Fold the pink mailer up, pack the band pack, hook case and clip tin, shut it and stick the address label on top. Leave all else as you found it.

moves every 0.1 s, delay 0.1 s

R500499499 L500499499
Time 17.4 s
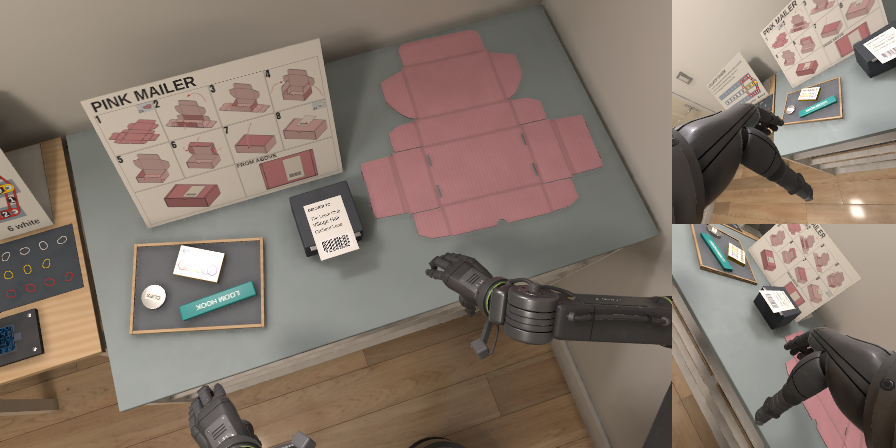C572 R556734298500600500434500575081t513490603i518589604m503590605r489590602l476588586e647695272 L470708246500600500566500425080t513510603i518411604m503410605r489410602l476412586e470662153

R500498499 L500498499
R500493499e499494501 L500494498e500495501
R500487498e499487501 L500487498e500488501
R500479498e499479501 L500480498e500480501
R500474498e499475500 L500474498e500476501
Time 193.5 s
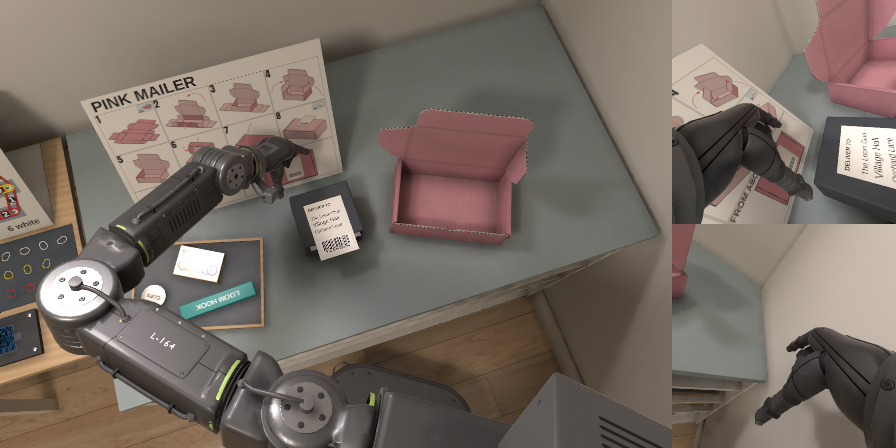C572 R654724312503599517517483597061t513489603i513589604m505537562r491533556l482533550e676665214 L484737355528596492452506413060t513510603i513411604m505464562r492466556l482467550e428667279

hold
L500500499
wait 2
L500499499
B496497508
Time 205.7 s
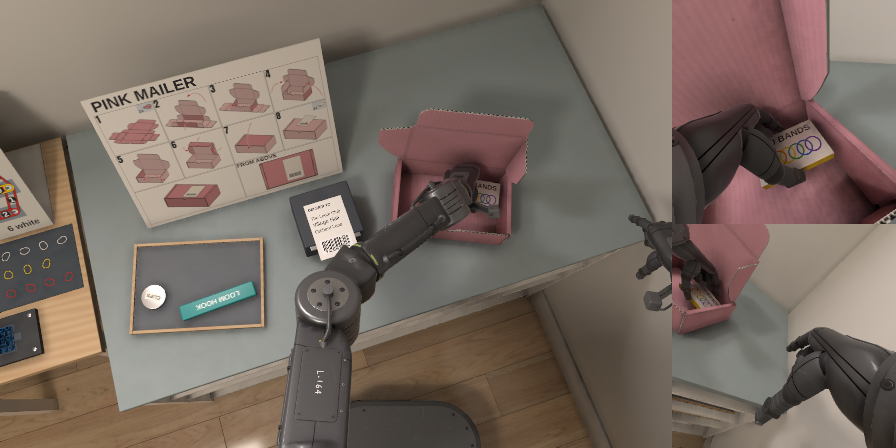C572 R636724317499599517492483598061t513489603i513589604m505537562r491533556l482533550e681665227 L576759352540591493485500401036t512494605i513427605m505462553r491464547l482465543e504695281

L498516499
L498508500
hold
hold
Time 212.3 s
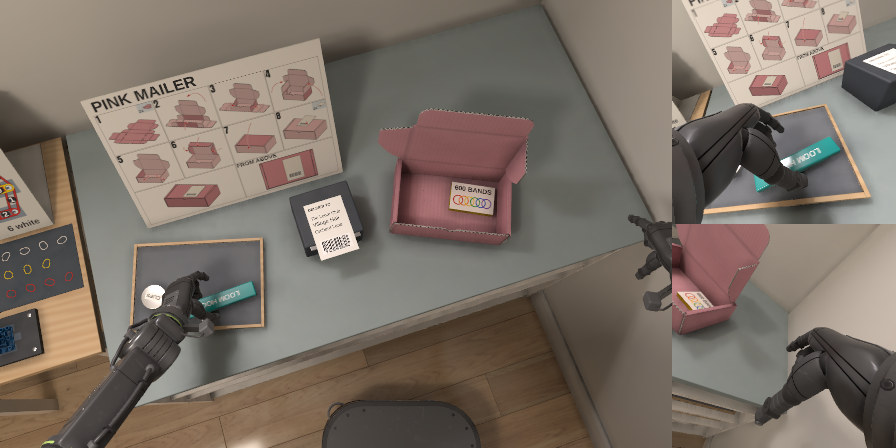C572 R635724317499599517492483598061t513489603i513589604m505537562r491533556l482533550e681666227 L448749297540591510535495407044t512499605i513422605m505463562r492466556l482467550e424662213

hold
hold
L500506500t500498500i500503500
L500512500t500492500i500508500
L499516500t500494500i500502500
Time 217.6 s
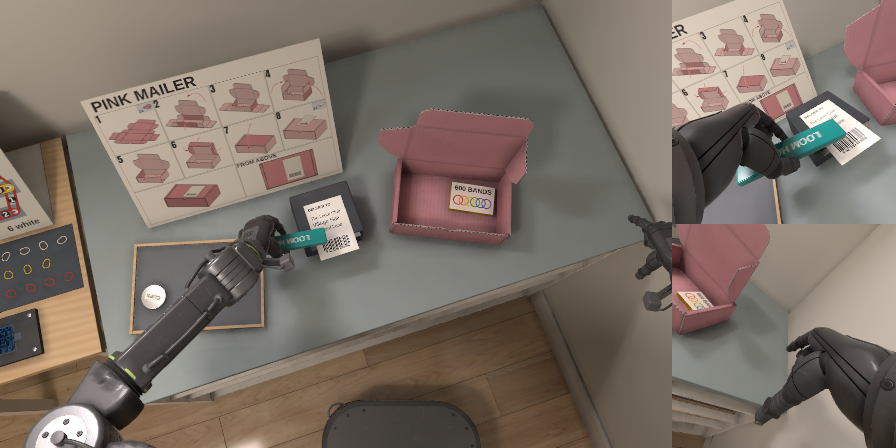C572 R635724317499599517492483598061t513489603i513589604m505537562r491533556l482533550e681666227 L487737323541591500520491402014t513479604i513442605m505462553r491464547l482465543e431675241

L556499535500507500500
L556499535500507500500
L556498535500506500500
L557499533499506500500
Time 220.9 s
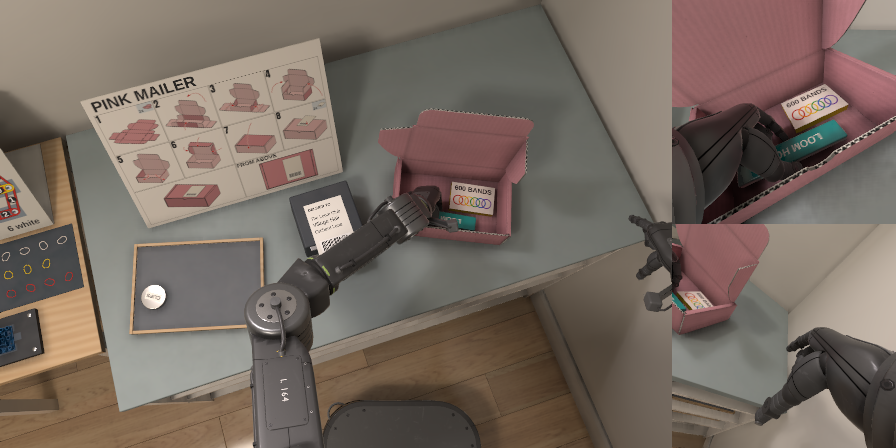C572 R636724317499599517492483598061t513489603i513589604m505537562r491533556l482533550e681666227 L558764342538591481485486402023t512487605i513439605m505463557r492466549l482467545e485697278

Li499489501m500500505r500500502l500500502
Li499488500r500499503l500500501
Ll500500501
Li498488500m500500501l500500501
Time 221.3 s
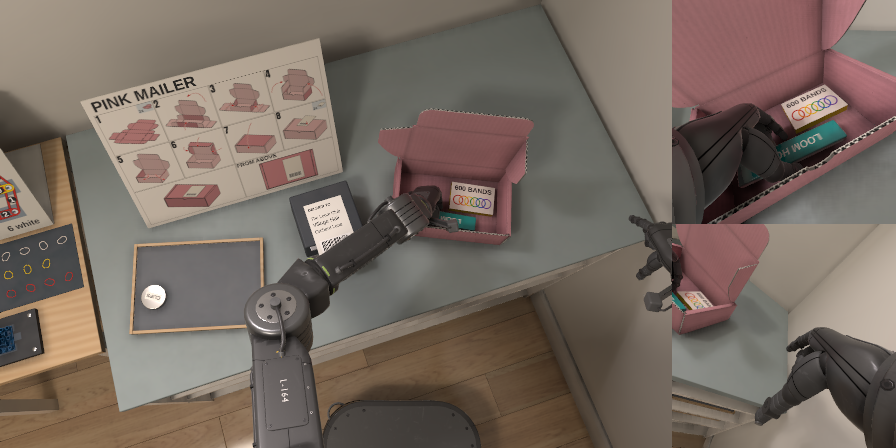C572 R636724317499599517492483598061t513489603i513589604m505537562r491533556l482533550e681666227 L558763342538591481485486402026t513487605i513434605m505463561r492465553l482467547e485697278

L499500500r500500501l501500501
L499495499l501500501
L499487499r500501501l500500501
L499473499l500500501
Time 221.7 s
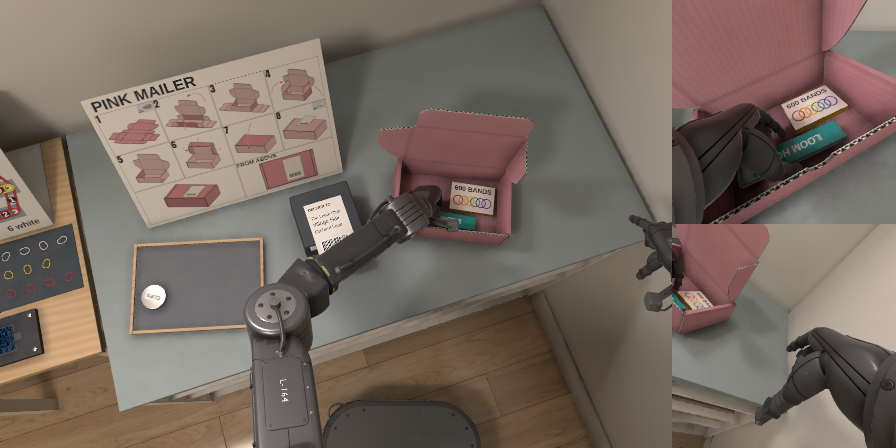C572 R636725317498599517492483598061t513489603i513589604m505537562r491533556l482533550e681666227 L558762342538591481485486402030t513487605i512425606m505463562r492465554l482467548e485697278

L499459499i501506500l500500502
L496447499500499500500i501509500r500501501e484475508
L492442500500498501500i501509500
L475451504500495503500
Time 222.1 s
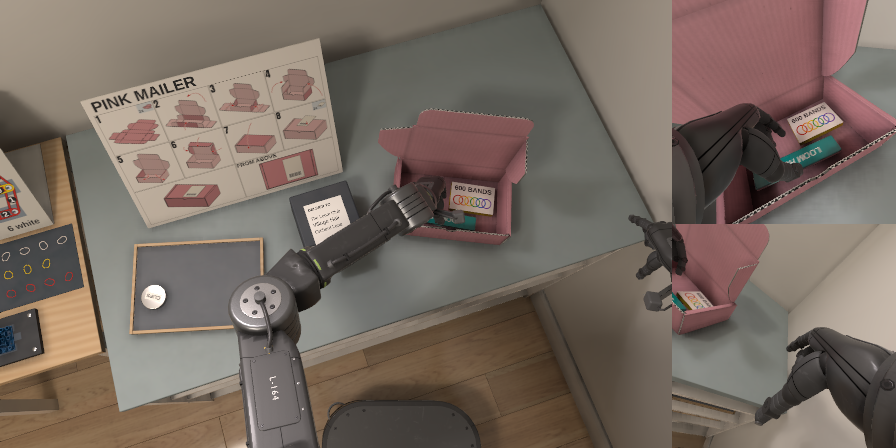C572 R636724317498599517492483598061t513489603i513589604m505537562r491533556l482533550e681666227 L557746342538591482486486402026t513487605i512433605m505463562r492466555l482467550e479689280

L456466509500491505500
L441482511500487506500
L434491511499486507500e469488491
L432495506500486507500e467488488
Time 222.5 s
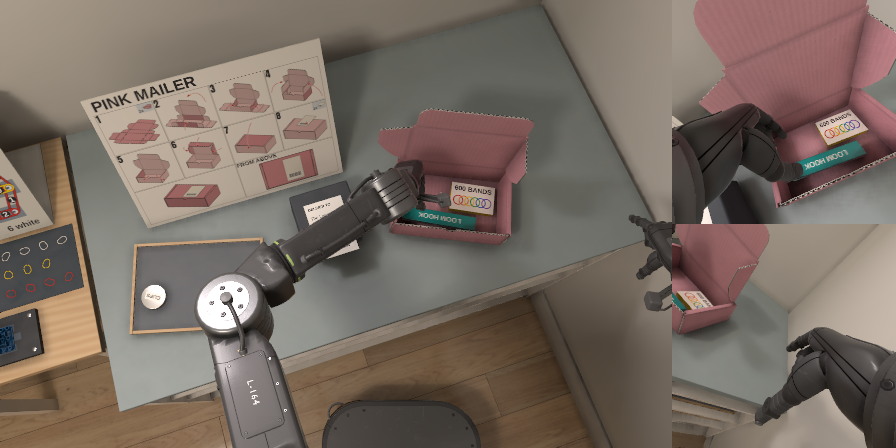C572 R636724317498599517492483598061t513489603i513589604m505537562r491533556l482533550e681666227 L540738346534593487500486401025t513487605i512434605m505463562r492467556l482467550e468684278

L433497500500487507500e465488485
L434498491500487507500
L434499484500488507500
L435499477500489506500
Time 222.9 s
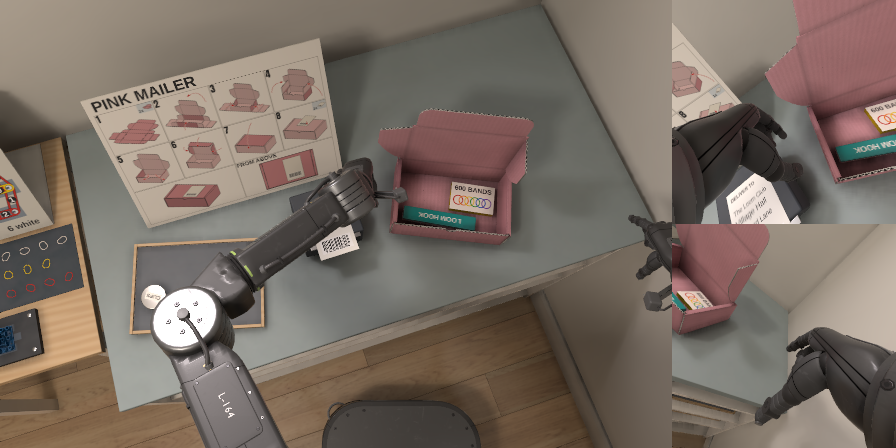C572 R636724317498599517492483598061t513489603i513589604m505537562r491533556l482533550e681666227 L517737344528596492517487402025t513487605i512434605m505463562r492467556l482467550e455680271

L436500473500490506500
L438500471499490506500
L438500471499490506500e466487466
L438500472499490505500
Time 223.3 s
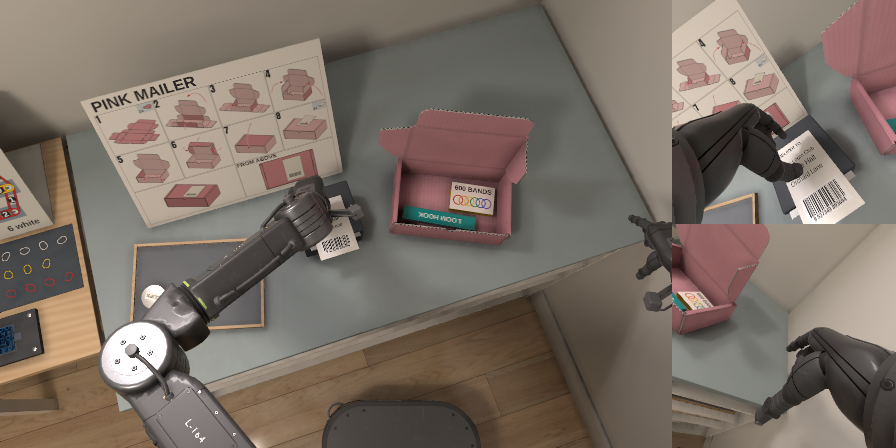C572 R636724317499599517492483598061t513489603i513589604m505537562r491533556l482533550e681666227 L495737335522597495529489405025t513487605i512434605m505463562r492467556l482467550e442678259

L438500471500490505500
L438500471500490505500
L438500471500490506500
L439499471499490505500
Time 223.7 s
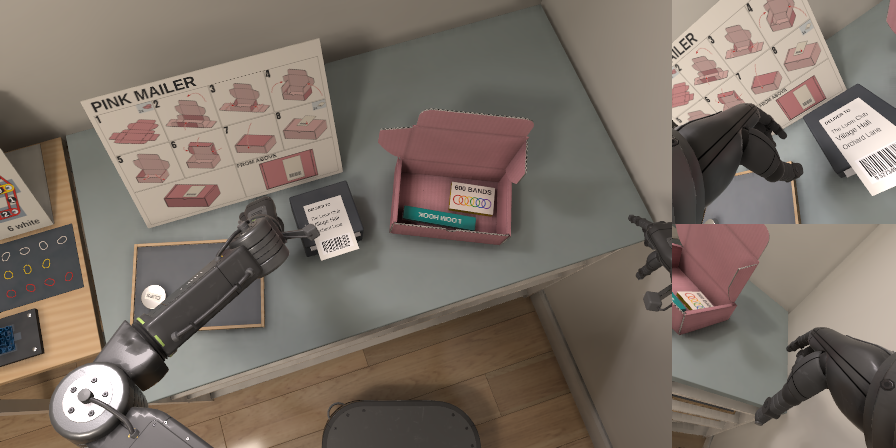C572 R636724317499599517492483598061t513489603i513589604m505537562r491533556l482533550e681665227 L474737325517599498541491409025t513487605i512434605m505463562r492467556l482467550e432673245

L439499472499490505500
L439500472499490505500
L438500472500490506500
L438500471500490506500
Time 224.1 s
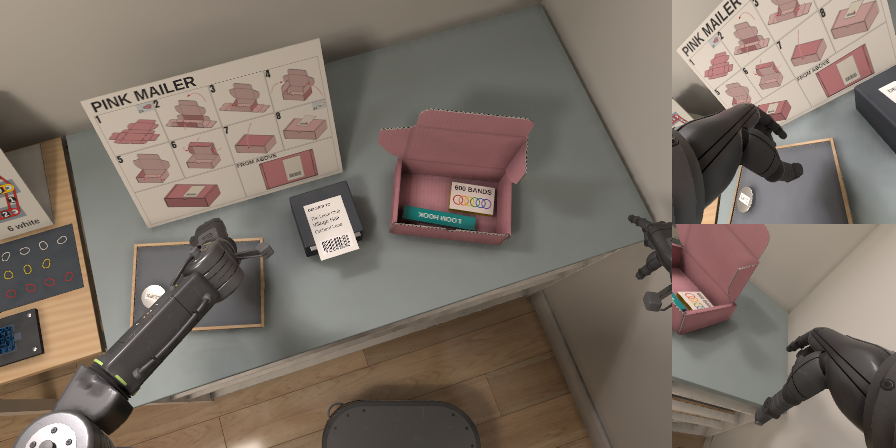C572 R636724317499599517492483598061t513489603i513589604m505537562r491533556l482533550e681666227 L452737315511599499552493415025t513487605i512434605m505463562r492467556l482467550e427669231

L439499471500490506500
L439499471500490506500
L439501472500490506500
L441508473500491505500
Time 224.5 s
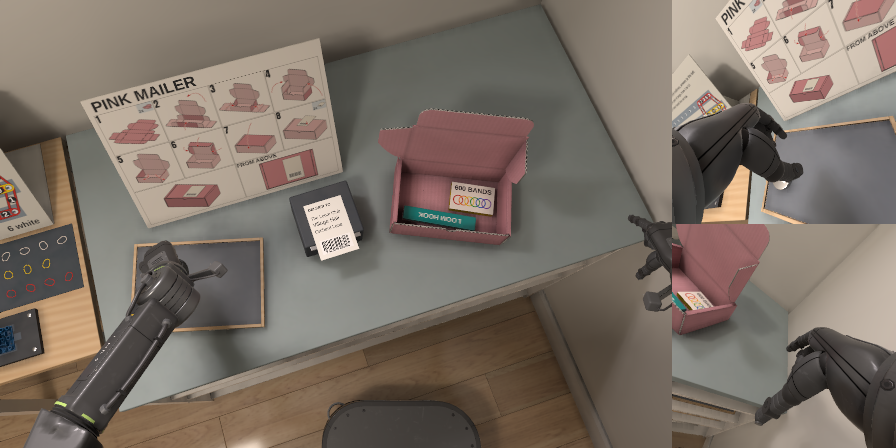C572 R635724317499599517492483598061t513489603i513589604m505537562r491533556l482533550e681666227 L431737305504600500562497422025t513487605i512434605m505463562r492467556l482467550e424664219

L447518475500491505500
L464527483
L481532490
L494525496
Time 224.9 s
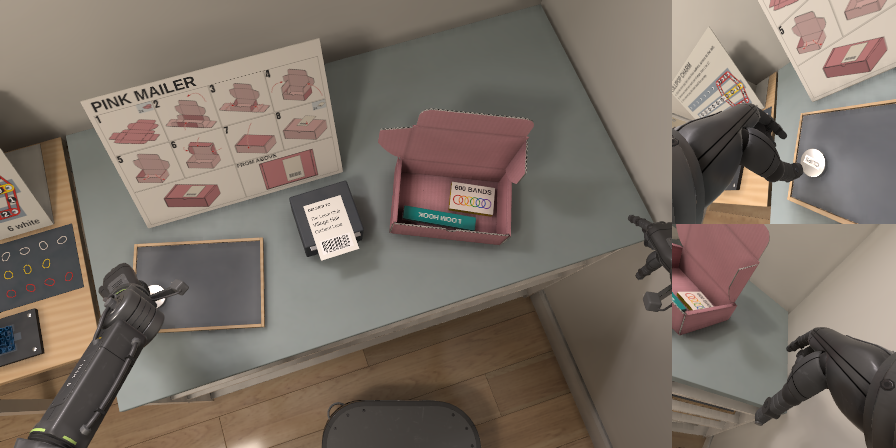C572 R635724317499599517492483598061t513489603i513589604m505537562r491533556l482533550e681666227 L417745299501600500568500427025t513487605i512434605m505463562r492467556l482467550e424663216

hold
hold
hold
L501499499
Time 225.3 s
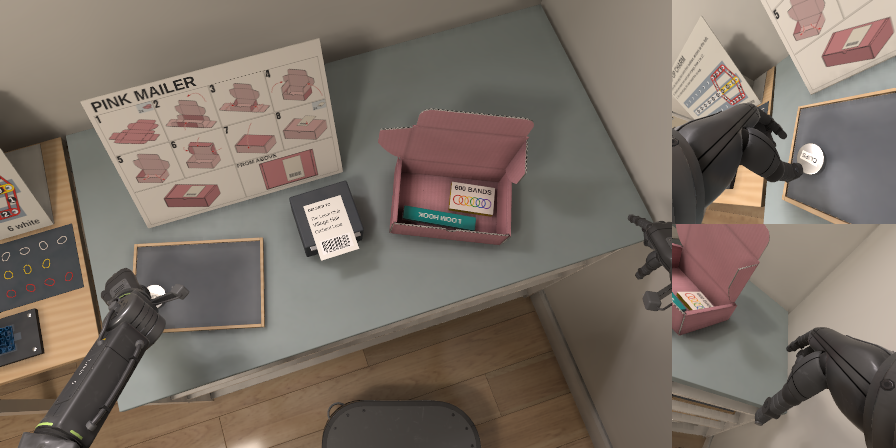C572 R635724317499599517492483598061t513489603i513589604m505537562r491533556l482533550e681666227 L416748298500600500568500427025t513487605i512434605m505463562r492467556l482467550e424664217

hold
hold
L501505499t500506500i500494500
L501511499t500510500i500490500
L501516498
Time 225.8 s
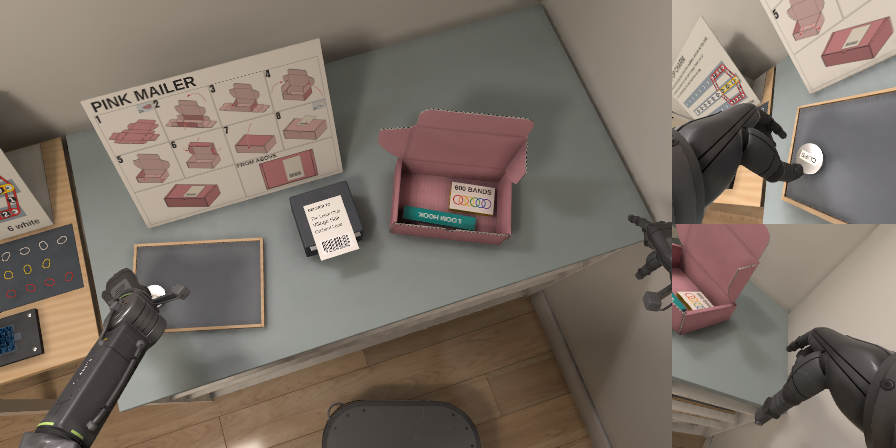C572 R635724317499599517492483598061t513489603i513589604m505537562r491533556l482533550e681666227 L417750298500600500568500427032t513491605i512430606m505463562r492467556l482467550e424665218

L500517498
L500518499
L501517499
L500517499
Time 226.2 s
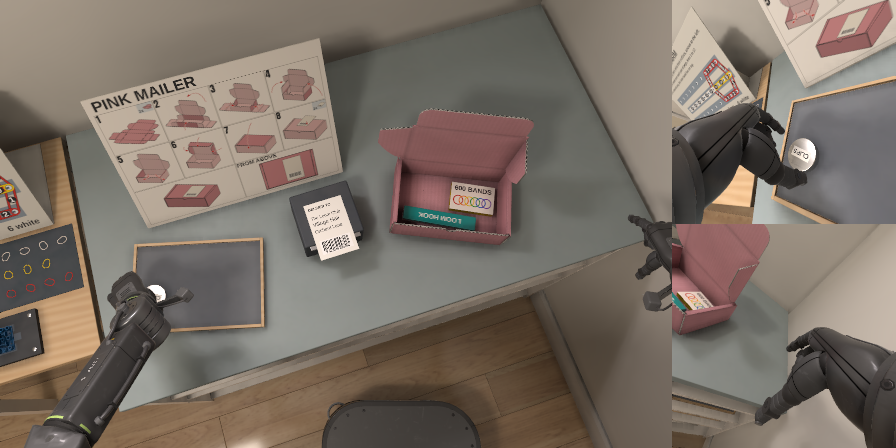C572 R635724317499599517492483598061t513489603i513589604m505537562r491533556l482533550e681666227 L416756298500600500568500427040t513497605i512425605m505463562r492467556l482467550e425667221

L501517499
L500514499
L500510499
L500505499
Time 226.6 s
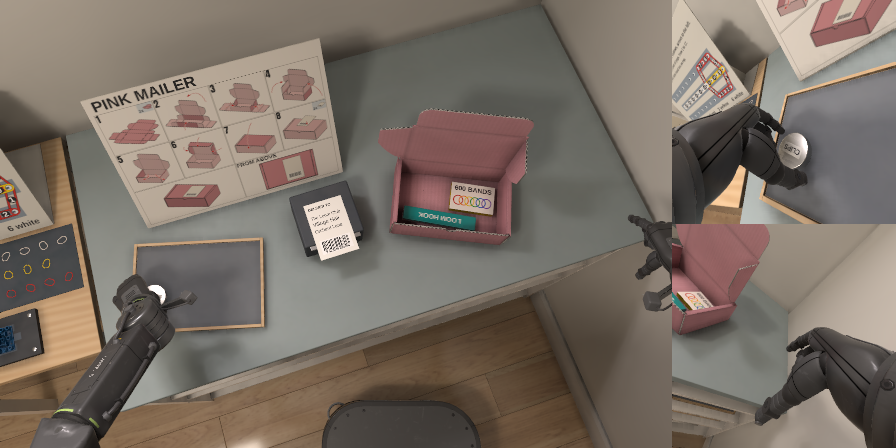C572 R635724317499599517492483598061t513489603i513589604m505537562r491533556l482533550e681666227 L417762298500600500568500427040t513497605i512425605m505463562r492467556l482467550e425670223

hold
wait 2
Lt500495500i500505500
Lt500489500i500510500
Lt500489500i500511500
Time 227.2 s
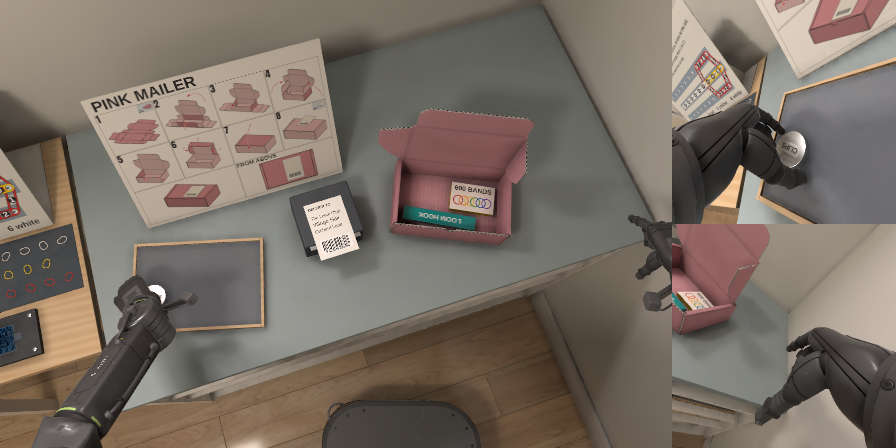C572 R635724317499599517492483598061t513489603i513589604m505537562r491533556l482533550e681666227 L417762298500600500568500427034t513493605i512429606m505463562r492467556l482467550e425670223

Lt500499500i500502500
Lt500497500i500504500r500500499l500500499
Lt501491499i501510499m500500497r500500498l500500498
Lt501485498i502515498r500500497l501500498
Ll501500498
Lt501484497i502517497m500500497r500500498l501499498
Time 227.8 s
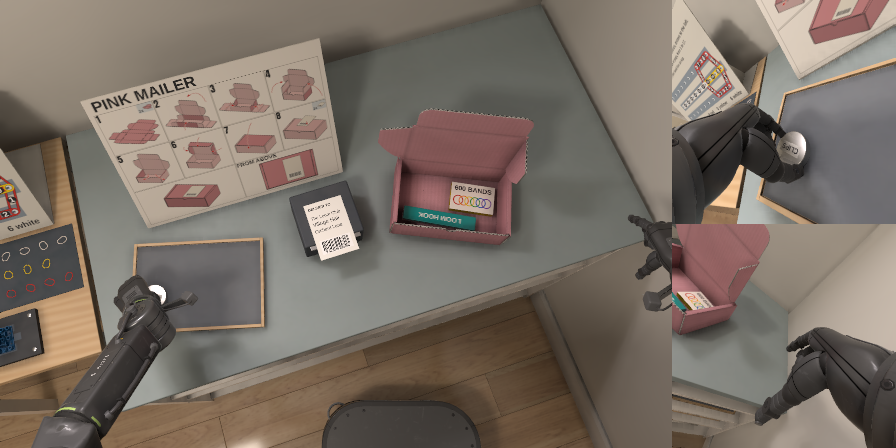C572 R635724317499599517492483598061t513489603i513589604m505537562r491533556l482533550e681666227 L417762298500600500568500427027t513488605i513434606m505463559r492467553l482467548e425670223

Lr500500498
Lm500500497r500500498l500500498
Lm500500498r500500498l500500498
hold
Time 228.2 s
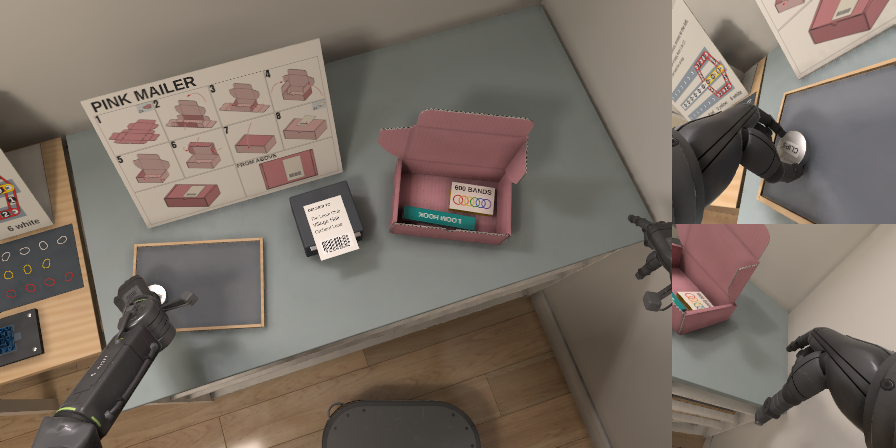C572 R635724317499599517492483598061t513489603i513589604m505537562r491533556l482533550e681666227 L417762298500600500568500427026t513488604i513434606m505463556r492467551l482466545e425670223

L501497499m500500498r500500498l500500498
L501493499
L500488499
L500479499m500499498r500499499l500499499
L500470499
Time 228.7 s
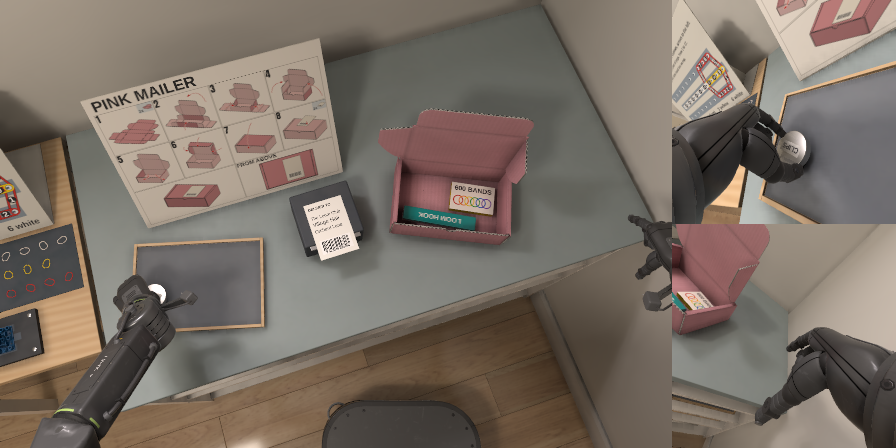C572 R635724317499599517492483598061t513489603i513589604m505537562r491533556l482533550e681666227 L417760298500600500568500427026t513488604i513434606m505463554r492467549l482466544e425668221

L500470499
L501480499
L500491499r500499499l500499499
hold
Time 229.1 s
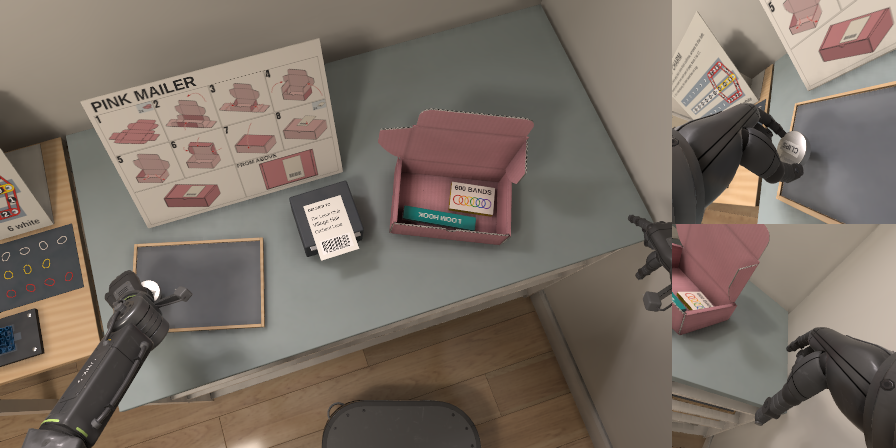C572 R636724317499599517492483598061t513489603i513589604m505537562r491533556l482533550e681666227 L417751298500600500568500427027t513488604i513434606m505462553r492466548l482465543e424665218

hold
hold
L501488499r499499499
L503476500
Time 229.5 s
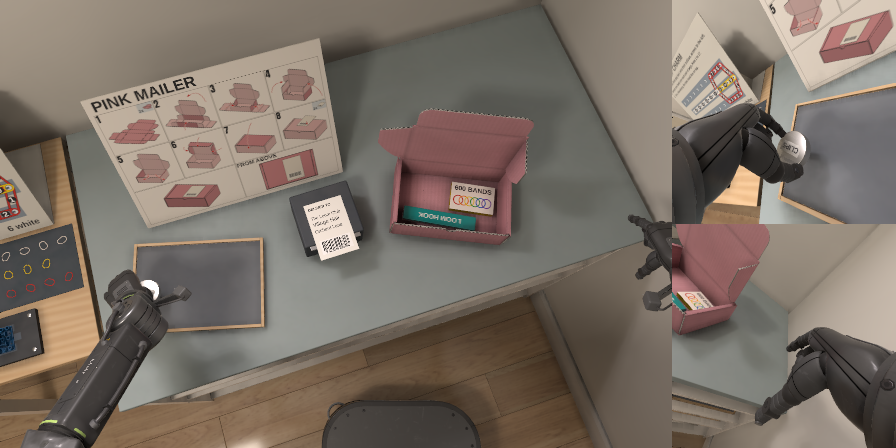C572 R635724317499599517492483598061t513489603i513589604m505537562r491533556l482533550e681666227 L417751298500600500568500427027t513488604i513434606m505462553r492465547l482465543e424665218

L513464505500502500500
L526462510500504500500
L542470517500507500500
L553482522500508500500
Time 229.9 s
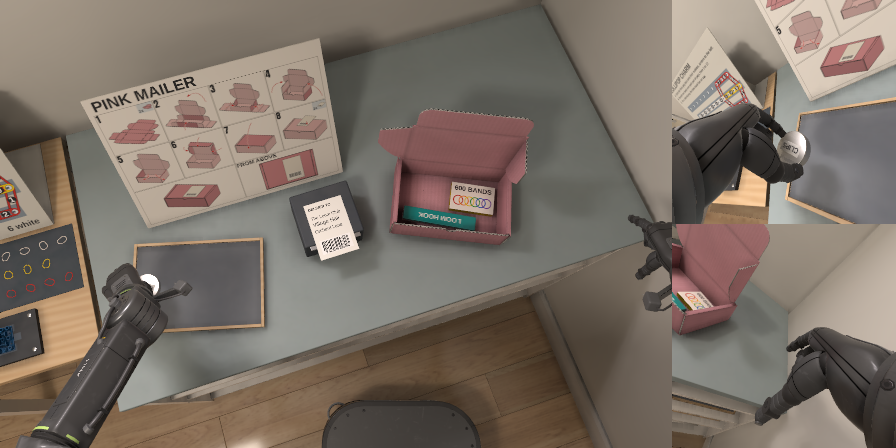C572 R635724317499599517492483598061t513489603i513589604m505537562r491533556l482533550e681666227 L422740301500600500566500425027t513488604i513434606m505462553r491464547l481464542e424663216

L559493525500509500500
L561498527501510500500e506515535
L561499527501510500500e509515538
L561499526501511500500e511512540
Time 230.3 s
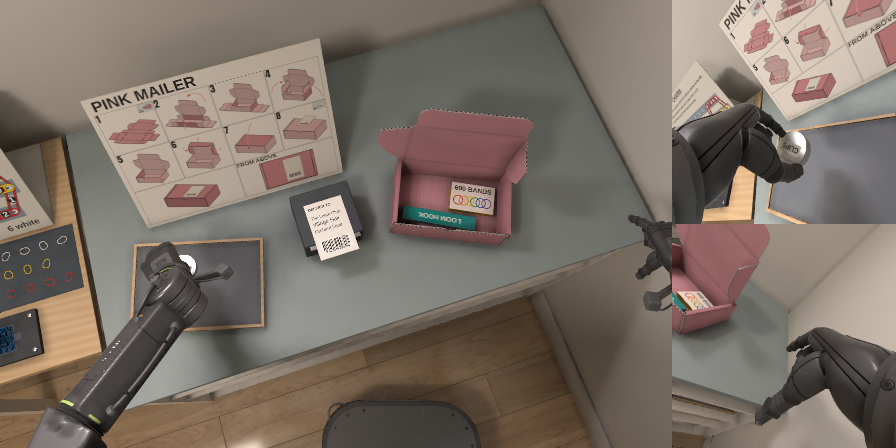C572 R635724317499599517492483598061t513489603i513589604m505537562r491533556l482533550e681666227 L442737310500600500558501418027t513488604i513434606m505462553r491464547l481464542e426668227

L562499525500510500500e514516541
L562499526501510500500e517514543
L562499526501510499500e520515543
L561499526501510499500
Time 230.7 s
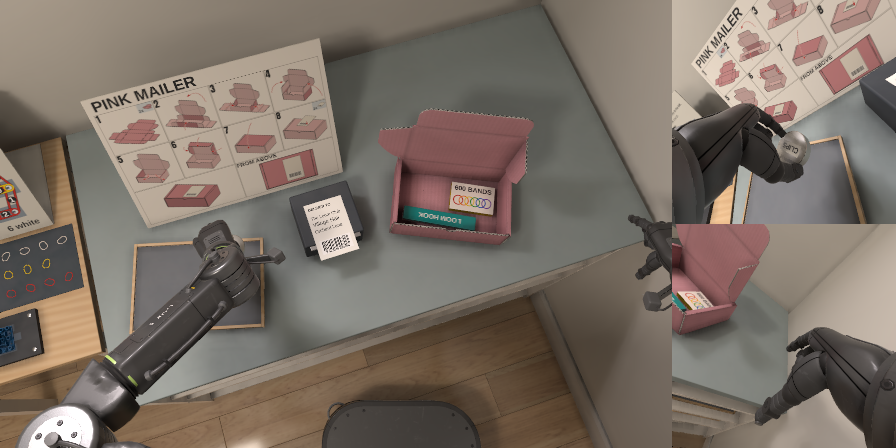C572 R636724317499599517492483598061t513489603i513589604m505537562r491533556l482533550e681666227 L463737320499600501548501412027t513488604i513434606m505462553r491464547l481464542e431672242

L561499526500510500500
L561499526501510500500
L561499526501511500500
L561499526501511500500
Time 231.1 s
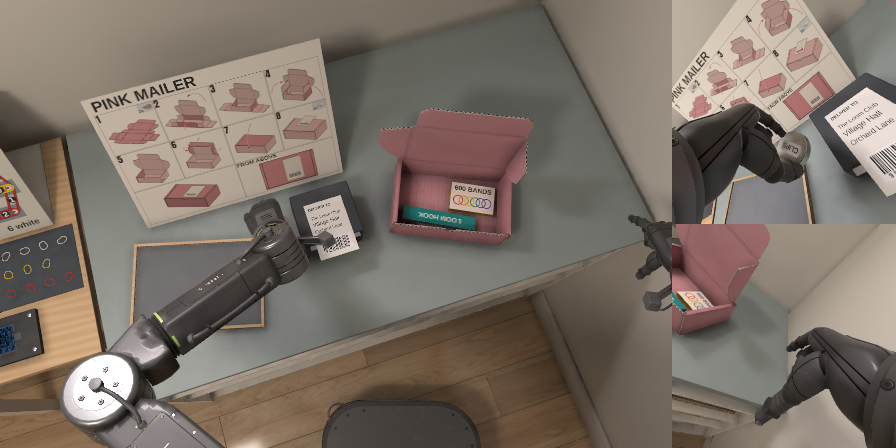C572 R636724317499599517492483598061t513489603i513589604m505537562r491533556l482533550e681666227 L484737330500600501537501407027t513488604i513434606m505462553r491464547l481464542e440678256

L561499526501510500500t502484498e539509539
L561499525501510500500e542506538
L561499525501510500500e544505535
L561499524501511500500e546505532
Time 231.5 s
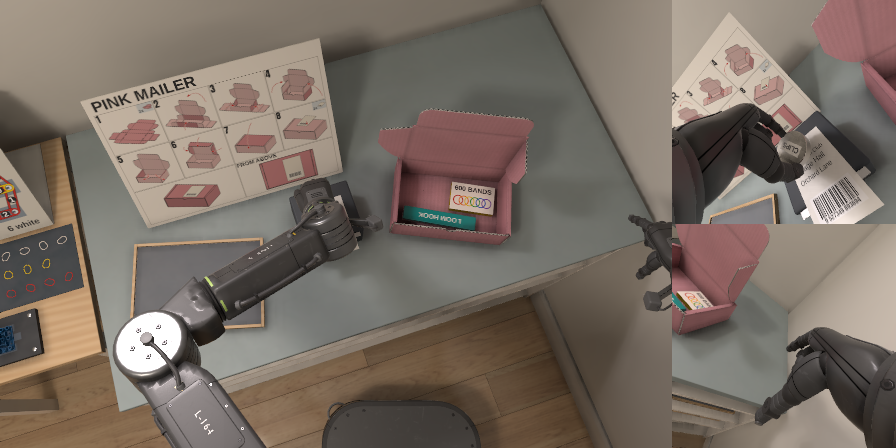C572 R636724317499599517492483598061t513489603i513589604m505537562r491533556l482533550e681665227 L505737339500600502525502403027t514488605i513434606m505462553r491464547l481464542e454680270

L562500521501511500500e548506529
L563500518501512499500e547504525
L564500513502513499500e548504522
L565501509502514500500e548503518
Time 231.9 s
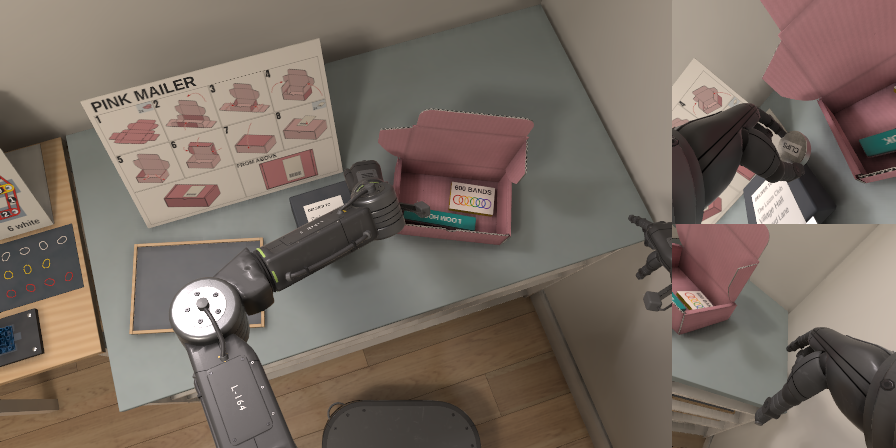C572 R636724317499599517492483598061t513489603i513589604m505537562r491533556l482533550e681666227 L527737347500600502512502401027t514488605i513434606m505462553r491464547l481464542e470682279

L565504506502514500500e549505515
L562510506501514500500e550507511
L549524511501511499500e549512507
L533538517501508499500
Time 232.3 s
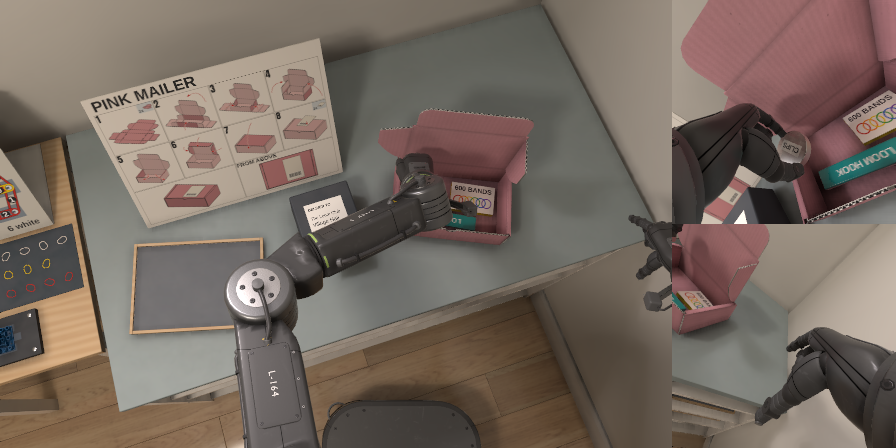C572 R636724317499599517492483598061t513489603i513589604m505537562r491533556l482533550e681665227 L549739351500600503495503400027t514488605i513434606m505462553r491464547l481464542e487684284

L516546516
L505547510
L499541504
L497535501
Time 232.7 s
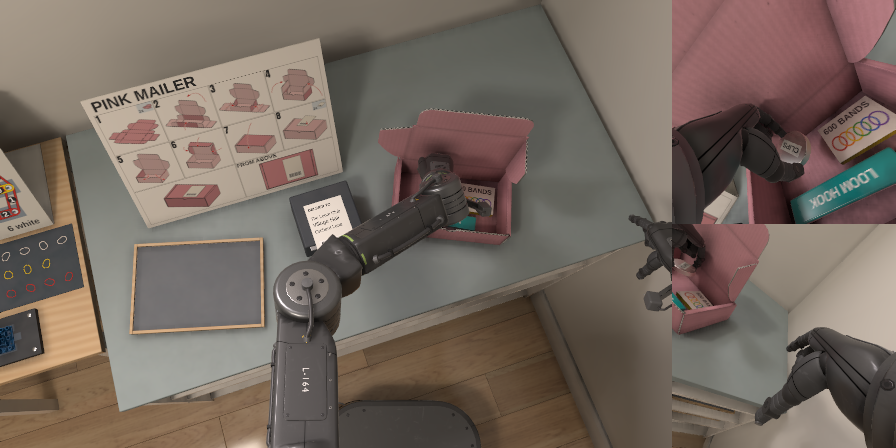C572 R636724317499599517492483598061t513489603i513589604m505537562r491533556l482533550e681666227 L556754356500600503490503401027t514488605i513434606m505462553r491464547l481464542e498691283

L497525499
L498517499
hold
L498503499
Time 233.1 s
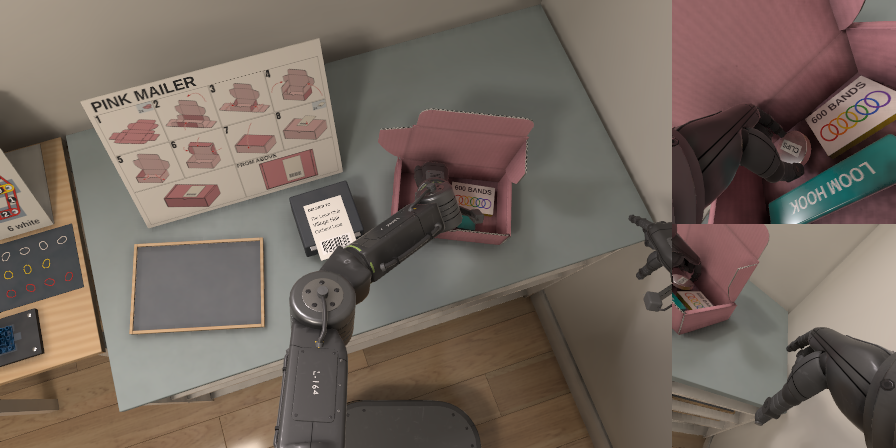C572 R636724317499599517492483598061t513489603i513589604m505537562r491533556l482533550e681666227 L555763356501600503490503401027t514488605i513434606m505462553r491464547l481464542e502694281

hold
hold
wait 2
L498500498
hold
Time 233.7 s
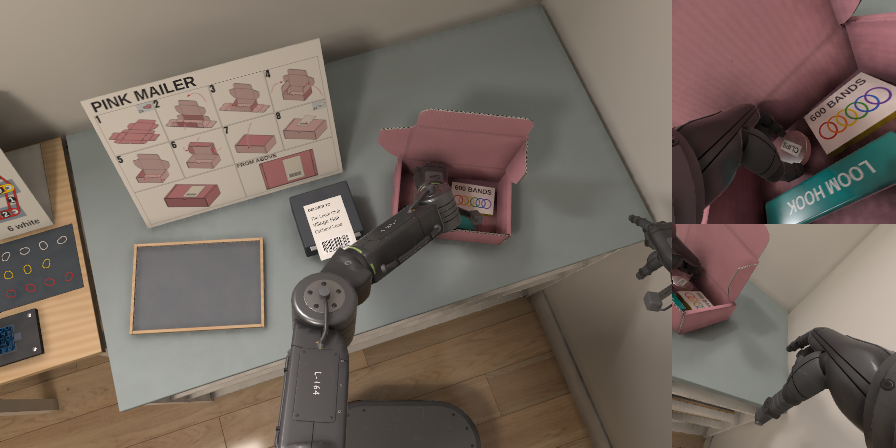C572 R636724317498599517492483598061t513489603i513589604m505537562r491533556l482533550e681666227 L555763356501600504490504401027t514488605i513434606m505462553r491464547l481464542e501694281

hold
Lt500484498
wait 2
Lt500492499i501508499
Lt500500499i500501500
Lt500501500i500499500
Lt500502500i500499500
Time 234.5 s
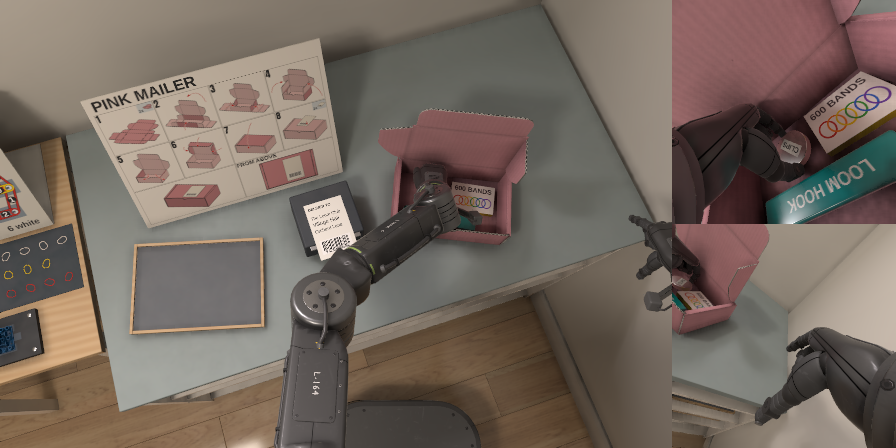C572 R636724317499599517492483598061t513489603i513589604m505537562r491533556l482533550e681666227 L555764356501600503490503401028t514489604i513433606m505462553r491464547l481464542e501695281

Lt500502500i500498500
Lt500502500i500497500
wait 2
R497499500 L499496499
R494500501499501501500 L498490499
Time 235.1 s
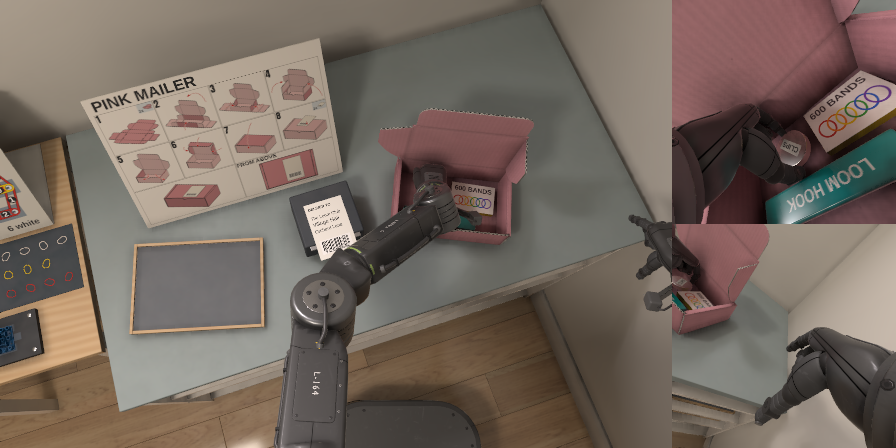C572 R636724317499599517492483598061t513489603i513589604m505537562r491533556l482533550e681666227 L555764356501600504490504401033t514491605i513430606m505462553r491464547l481464542e501695281

R488502504499502502500 L498480499
R481503507498503504500 L499469499e489484507
R474505510497503505500 L499459496m500501502r500500501l500500501
R469506512496504506500 L498451490m500501504r500502503
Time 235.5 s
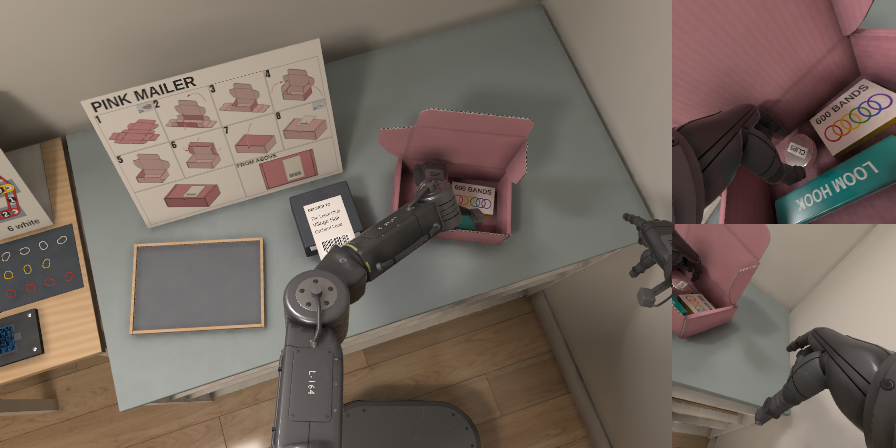C572 R631725318496599515495485599061t513489603i513589604m505537562r491533556l482533550e680668232 L555756356501600504490504401033t514492605i513430606m505462553r491464547l481464542e497690283

R465507514496504507500 L492449482499500500500t499500500m500502506r500502505l501502504
R464507515496505507500 L483451475497500498500i500501500m500501506r500501503l501502505
R463507515496505507500 L471459471495500496500m500500505r500500502l500501503e451481497
R463508515496505507500 L461466470494500494500m500499504r500500502l500500501e445483491
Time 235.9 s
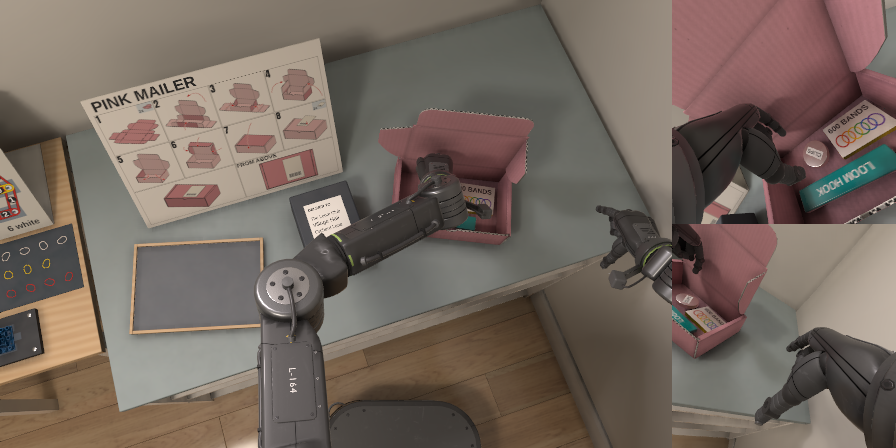C572 R620728323488599510501490599061t513489603i513589604m505537562r491533556l482533550e676674243 L552740350502600503490503401032t513492605i513430606m505464559r491466551l482466547e483684283

R463508514496505507500 L454472470493500493500l500500501
R463508515496505507500 L450476471492500492500
R466507513496505507500 L453479474492500492500r500500502
R471506511496504506500 L459482478492500493500l500500501
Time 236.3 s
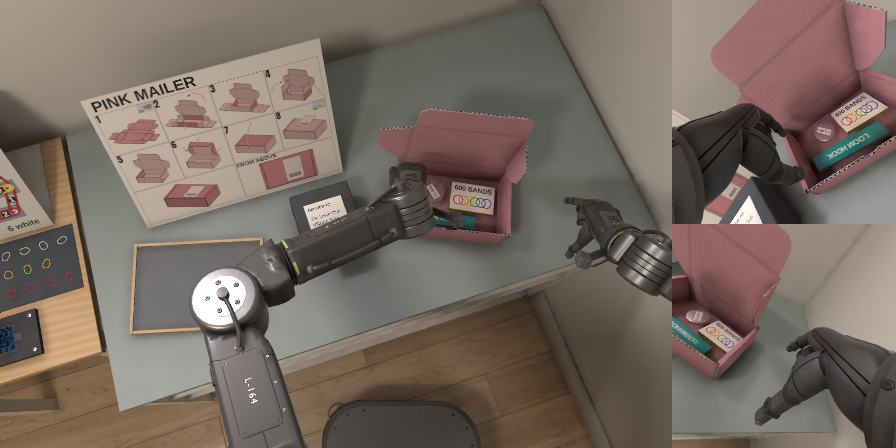C572 R607731329481598506508496600061t513489603i513589604m505537562r491533556l482533550e669679253 L537730340510599496491497400032t513492605i513431606m505463562r491466553l482466548e463679277

R479504508498503504500 L470487484494500495500l500500501
L483492490r500500502
Ll501500501
hold
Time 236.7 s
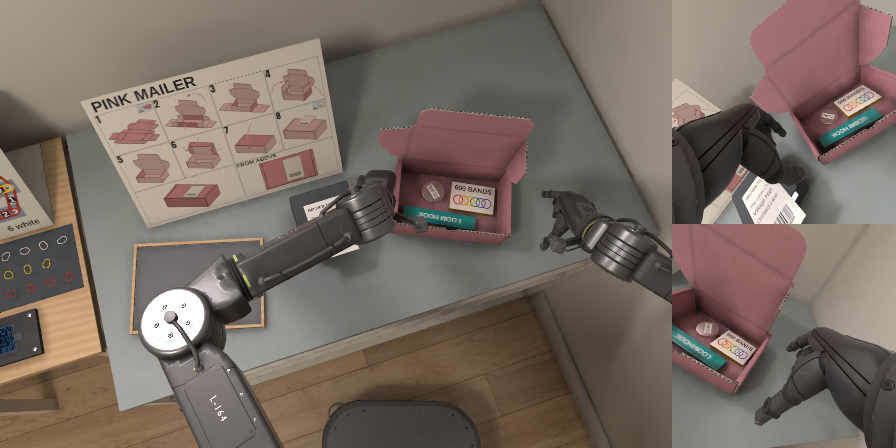C572 R600733331476597503511499599061t513489603i513589604m505537562r491533556l482533550e666681257 L528726335516598490490492401032t513492605i513431606m505463562r491466555l481466549e456678272

hold
Ll500501501
R499499499 Li500499500m500500501
Lt500504501i501494501m499500510
Lt500511500i504487500m499490528
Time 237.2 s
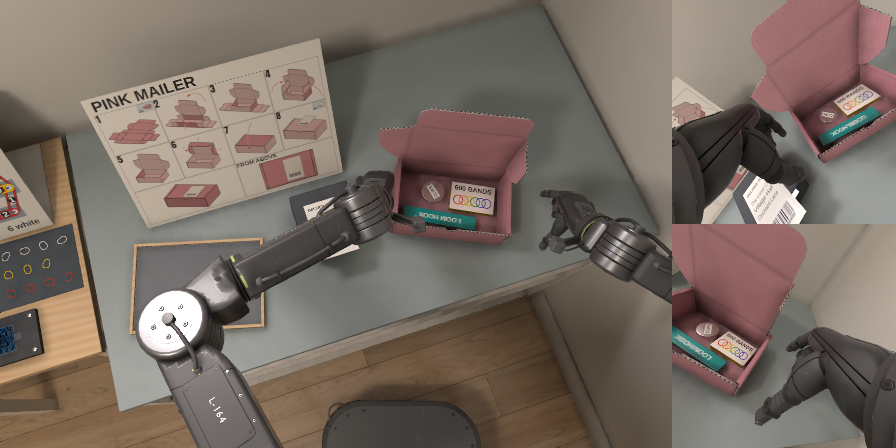C572 R600733331476597504511499599061t513489603i513589604m505537562r491533556l482533550e666682257 L528726335516598490490491401032t513492605i513430606m505463563r491466556l482467550e456678272

Lt500516499i505484499m499465540
Lt500515498i505488498m501454533
Li504492498m501457516
Lm501475502
